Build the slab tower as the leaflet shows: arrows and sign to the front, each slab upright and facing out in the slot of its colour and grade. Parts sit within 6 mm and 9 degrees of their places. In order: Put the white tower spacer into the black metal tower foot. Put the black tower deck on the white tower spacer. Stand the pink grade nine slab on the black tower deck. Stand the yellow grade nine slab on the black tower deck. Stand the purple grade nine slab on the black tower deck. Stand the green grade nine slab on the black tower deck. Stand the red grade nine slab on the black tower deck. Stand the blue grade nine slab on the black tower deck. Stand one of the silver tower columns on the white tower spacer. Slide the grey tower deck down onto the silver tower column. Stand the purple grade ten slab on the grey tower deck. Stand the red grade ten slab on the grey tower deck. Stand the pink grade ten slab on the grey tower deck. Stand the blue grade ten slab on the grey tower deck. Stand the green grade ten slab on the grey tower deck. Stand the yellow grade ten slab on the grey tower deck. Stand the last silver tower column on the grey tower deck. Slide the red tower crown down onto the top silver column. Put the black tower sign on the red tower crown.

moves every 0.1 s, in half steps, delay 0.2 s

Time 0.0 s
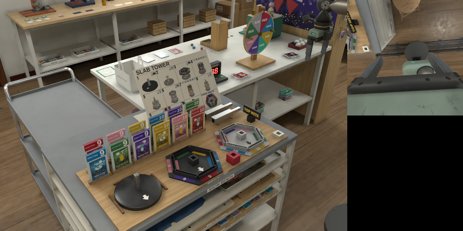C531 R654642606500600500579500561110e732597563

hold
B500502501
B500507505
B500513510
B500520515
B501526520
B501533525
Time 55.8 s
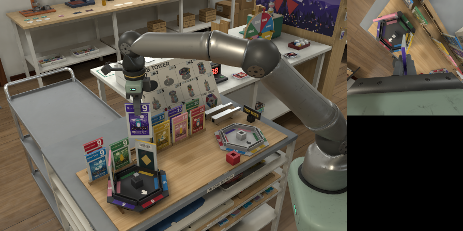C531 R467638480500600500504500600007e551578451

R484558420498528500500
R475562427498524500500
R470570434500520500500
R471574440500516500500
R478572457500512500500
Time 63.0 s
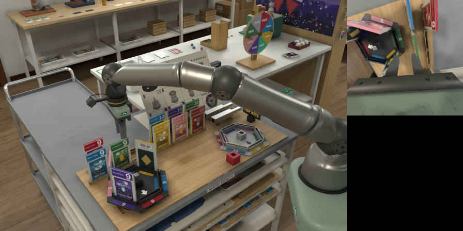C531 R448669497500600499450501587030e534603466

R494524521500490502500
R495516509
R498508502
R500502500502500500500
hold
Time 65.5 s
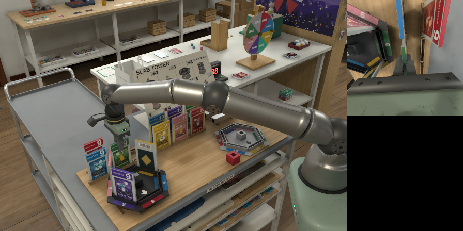C531 R444689502500600500439500579006e528618472

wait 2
R500488500
R500474500
R500464500
R500460500500502500500
R504464501500508500500
R508470501500516500500
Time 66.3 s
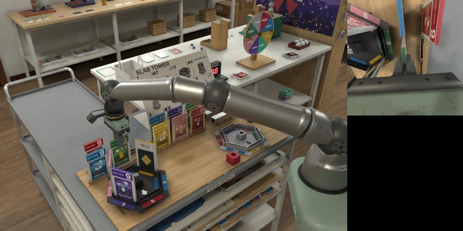C531 R444684502500600500439500579007e529617473

R513472502500526500500
R515466503500534500500e507472484
R515464503500536500500
R514466502500536500500
R517466503500538500500
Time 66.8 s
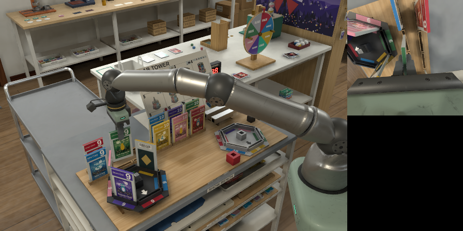C531 R446675503500600500456500590007e531610471

R517464505500538500500
R517466503500536498500
R515468503500536498500
R515468503500536500500
R515466503500536500500
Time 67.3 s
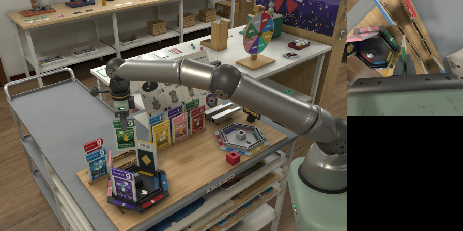C531 R451665503500600500490500599007e534603468

R517466503500536500500
R515470503500538500500
R515468503500538500500
R515468503500536498500
R515468503500536498500
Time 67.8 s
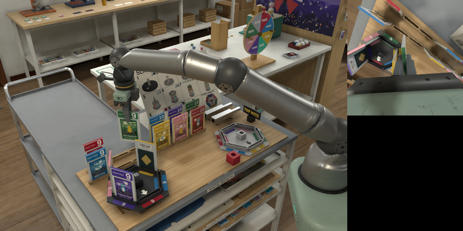C531 R455656504500600500525500597007e537597466

R513470504500536500500
R515472503500536500500
R515472503500536500500
R511472504500538500500
R511474504500538500500e503496493
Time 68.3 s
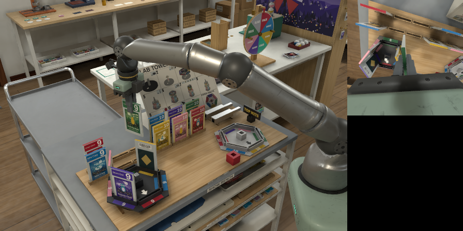C531 R459648505500600500557500582007e540592465

R509476505500536500500e503498491
R507480503500536500500
R503484506500536500500
R501488506500536500500
R499492504500538500500
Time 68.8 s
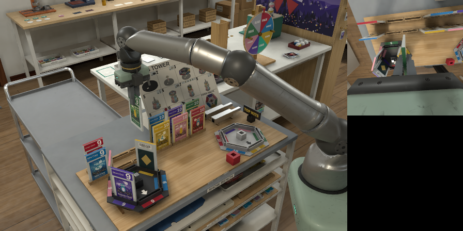C531 R462641506500600500583500556007e541591464

R496492503500538500500
R496494501500536500500
R496496501500536500500
R495498497500536500500
R493498495500536500500
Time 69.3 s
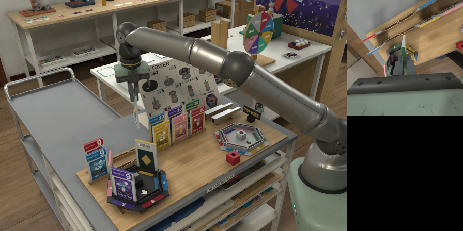C531 R461639507500600500597500524007e540592465

R493502493500536500500
R492508491500538500500
R492514487500538500500
R489518484500536500500
R486526480500536500500
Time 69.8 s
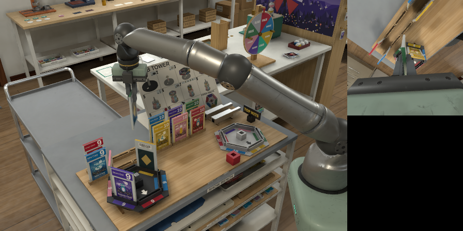C531 R459639506500600500599500488007e539594464

R486532476500536500500
R483540473500536500500
R480546469500536500500
R480552465500536500500
R479556463500536500500e485530470
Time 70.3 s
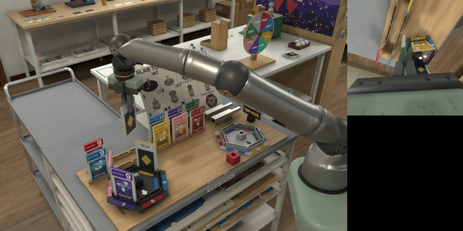C531 R456647500500600500589500454007e536598460

R477562461500536500500
R477564459500534500500
R482556465500526500500
R486544476500518502500
R492532487500510502500
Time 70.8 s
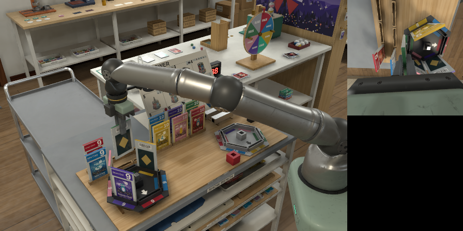C531 R449663490501600500568499427007e532606453

R497520494500504500500
R500510498
hold
R500500502
hold
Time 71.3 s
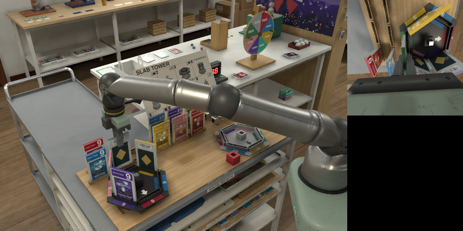C531 R447671486500600500561500421007e531609451

R500500500
hold
R504500499500502500508
R508502499
R511506496
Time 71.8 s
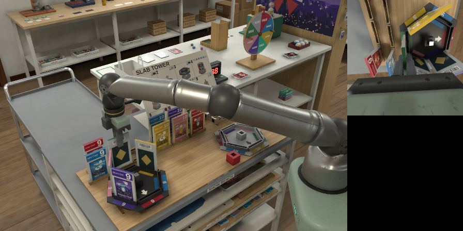C531 R447672486500600500561500421007e530610451

R513512494
R509512494
R504508499
R500508500
R500508500
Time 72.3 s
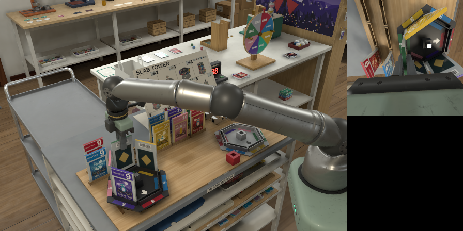C531 R450674485500600500561500420007e532607447

R500512500
R502518500
R500520498
R500514498
R500508500
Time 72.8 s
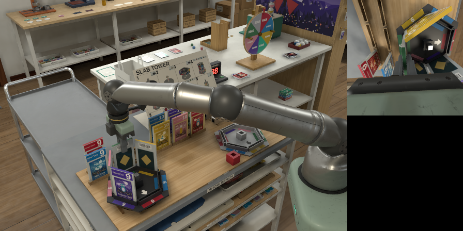C531 R450678485500600500561500420007e531608447

hold
hold
hold
R500500500500500500510
R500500500500500500506
hold
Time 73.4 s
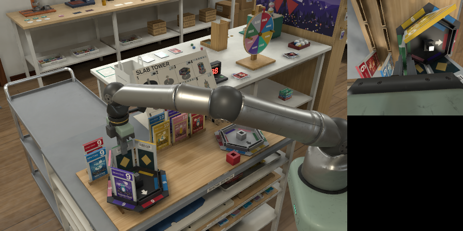C531 R450679485500600500561500420007e531609447

hold
hold
hold
hold
R500490500500500500517
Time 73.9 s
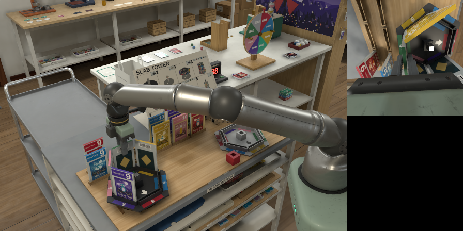C531 R450679485500600500561500420013e531609447

R500476500
R500456500
R500444500
R500446500e505488505
R498458502e503494506
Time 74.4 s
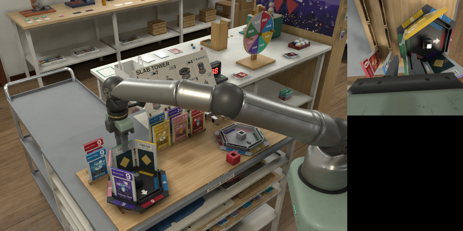C531 R450672485500600500561500420030e532607447

R495462507495500505500e506486511
R495458515490500512500
R490454526487500519500
R485458529482500524500
R482474536480500526500
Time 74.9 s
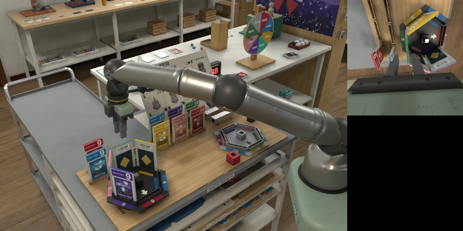C531 R449660487494600495561500420030e534602450

R478492538481500528500
R474510539479500528500
R473522543479502528500
R467536544479502528500
R461550541479500528500
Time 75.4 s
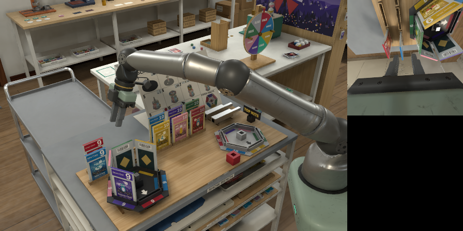C531 R443657497469592477560500420030e537596461

R456558540481500528500
R456556536480500526500
R464548525483500521500
R471540519489500516500
R479526508494500509500
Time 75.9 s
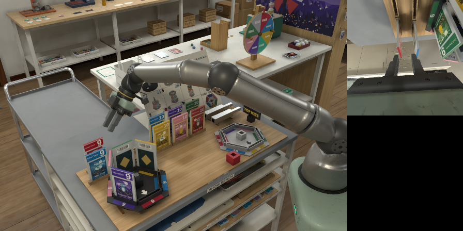C531 R432670508448576461560500420030e534605477

R488518500
hold
R498502498500500502500
hold
hold
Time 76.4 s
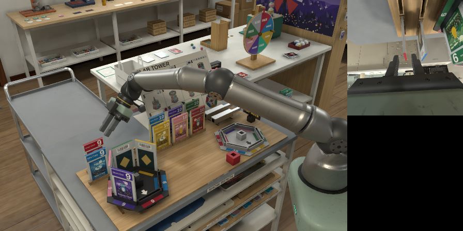C531 R428676510444571458560500420030e532612483

R497506496
R492514491500498498500
R481524485
R475532482
R472538479e485544497
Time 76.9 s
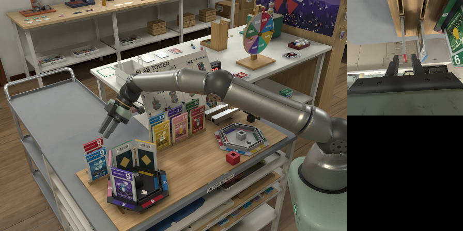C531 R427678508444571457561500421030e532613483

R471536477e485546495
R478528481
R486516490
R493508497
hold
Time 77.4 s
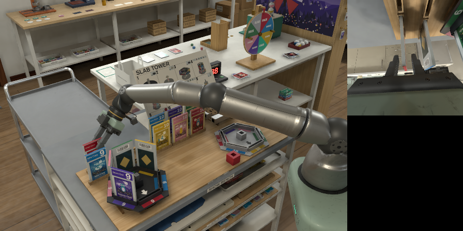C531 R420687503445571457561499421030e528624482

R500500500
R500498500498500500470
hold
hold
hold
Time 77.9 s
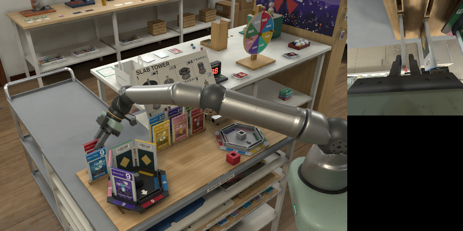C531 R420687503444571457561499421007e528626483

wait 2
R500488500
R500474500
R500456500
R502438498
R510420496
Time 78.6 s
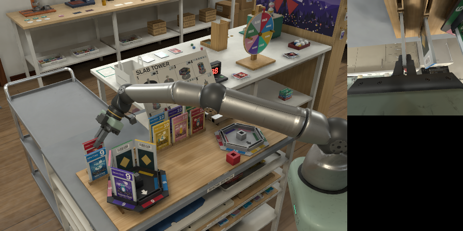C531 R420684503444571457561499421007e528625483

R517408493
R529404489
R540404485e528418463
R549406477
R554412470
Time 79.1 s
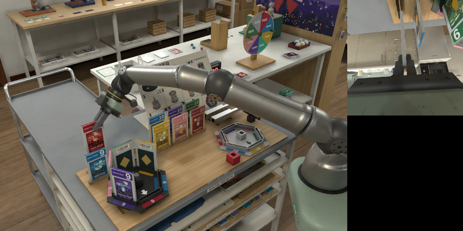C531 R423663501444571457561499421007e532610480

R560422463
R565432452502498500500
R568450439
R571470433e567426440
R577492432e569434443
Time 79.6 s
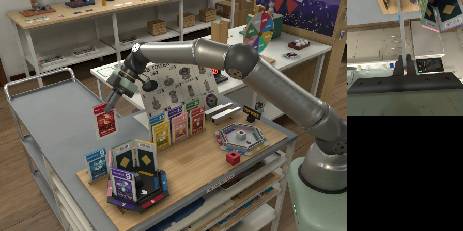C531 R439640492444571457561500421007e545585467

R580514433
R581534441
R576550446
R566562448
R556572448
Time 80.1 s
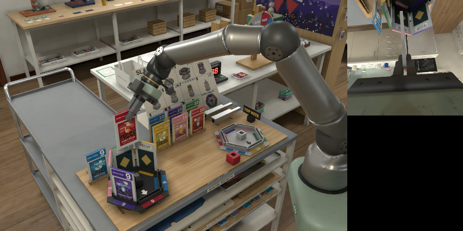C531 R460639474444571457561500421007e565567454

R545580445
R536582449e497506480
R525572457
R517558469
R509540482
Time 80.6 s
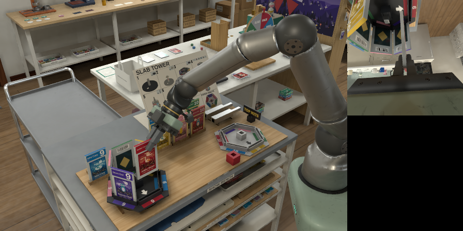C531 R474659460444571457561500421007e571564450

R503524491
R502512498
hold
hold
hold
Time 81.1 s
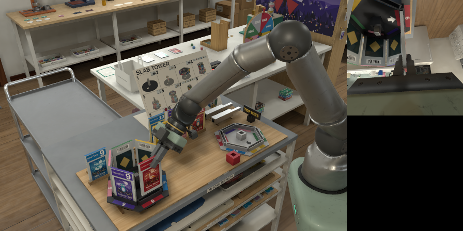C531 R477669455444571457561500421007e567566448

R495502497500500500508
R491504495
R491508494500502500500
R491512494
R495512495
R498508500
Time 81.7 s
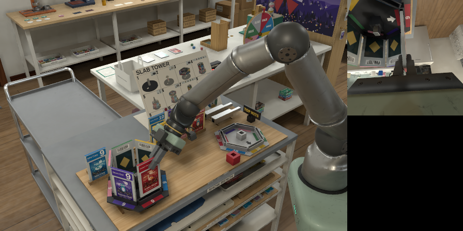C531 R475671454444571457561500421007e566567447

R500506502
R500510500
R500516500
R500520502
R500518502
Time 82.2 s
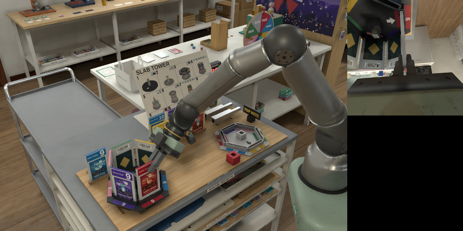C531 R475673453444571457561500420007e564569447

R500512500
hold
R500502500
R500500500
hold
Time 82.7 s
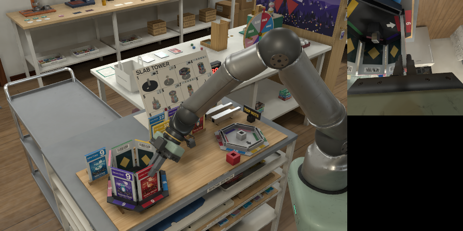C531 R475677454444571457561500420007e562570447

R500500500500500500510
R500500500500500500506
hold
hold
hold
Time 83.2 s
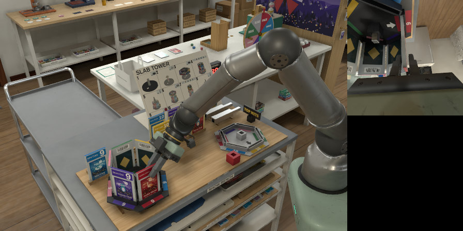C531 R475677454444571457561500420013e562570447

hold
hold
hold
R507492505500500500517
R516480511
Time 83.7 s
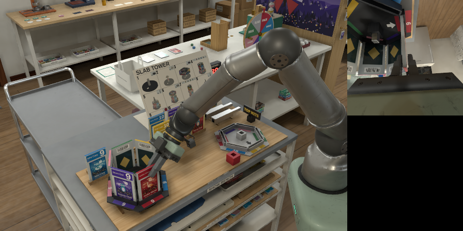C531 R475677454444571457561500420013e562570447

R528464521
R535456528
R533458527
R524464522
R508472525
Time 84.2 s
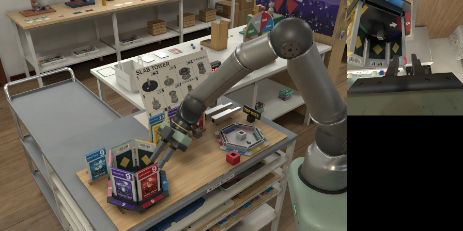C531 R481669459444571457560500420030e569565450

R494476534500500498500e499500504
R473472552502500498500e481510505
R457468567502500498500
R444470575503500495500
R432474575505500493500
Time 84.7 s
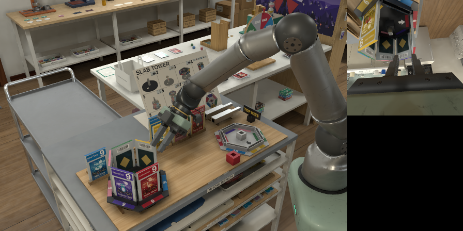C531 R479661469445572458561500420030e572563452

R420486565507500493500
R410500554508500490500
R406516543510500488500e417574511
R404528533510500488500e417584513
R403538527510502488500e423592522
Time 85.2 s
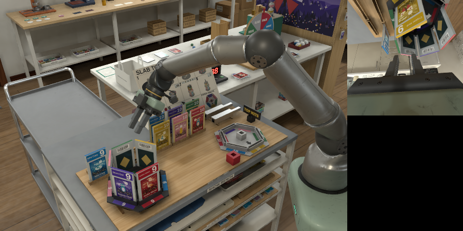C531 R458657487451579462561499421030e555575457

R407544523508502490500e430598529
R421552512507500493500
R437554501505500495500
R459544495
R478530492
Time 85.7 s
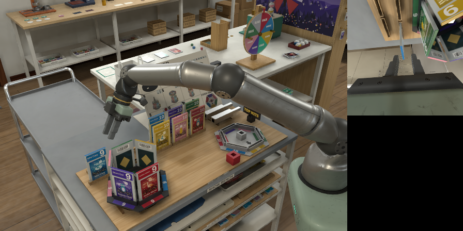C531 R435669493461587469561499421030e535600464

R493514495
R498504498
hold
hold
R497508494
R492516491502500502500
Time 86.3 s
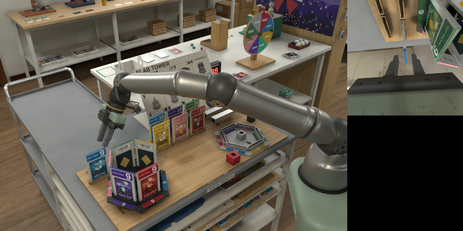C531 R430674492461587469561499420030e531608466

R486530488
R481540485
R479546485
R481542485
R486530490
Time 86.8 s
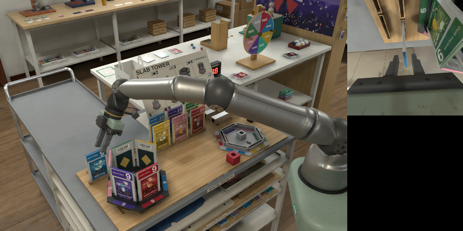C531 R428681490460587470561501420030e529612465

R491518494
R495510497
hold
hold
R500500500500500500470
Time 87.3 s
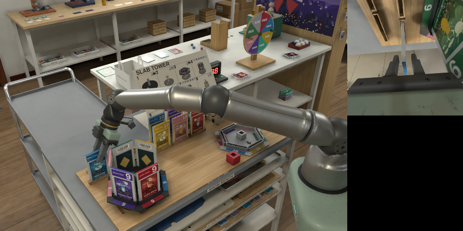C531 R424688487460587470561501420030e527618466

R500500500
hold
hold
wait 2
R500488500
R500474500
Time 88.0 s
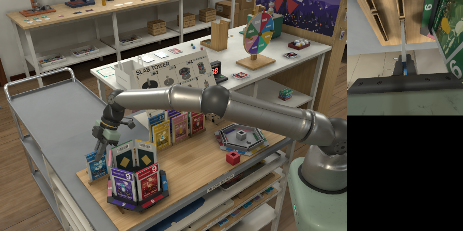C531 R424688487460587470561501420007e527618466

R500456500
R502442502
R511426506500496500500
R522412510500492500500e513462502
R533408516500488500500
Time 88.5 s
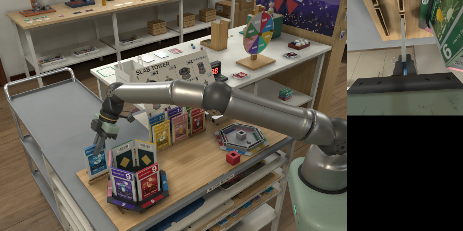C531 R424679487460587470561501420007e529614466

R544412519500486498500
R555414523500482498500
R561418522500480500500
R568422516500476500500
R575428513500474498500
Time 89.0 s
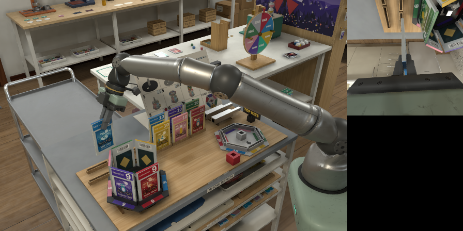C531 R435655492464587466570501428007e535601468

R582440504500470498500
R590452494500468500500
R598470481500466498500e548442473
R603488472500466498500e549444467
R601508464500464498500
